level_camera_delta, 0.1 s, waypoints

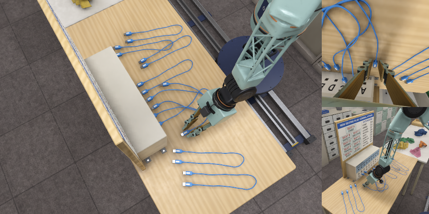R 104 1063 268, -44 87 -24, 47 0 -88, 26. Camera 1093, -2 94 33, 100 2 0

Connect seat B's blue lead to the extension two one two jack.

R500500500500500500474
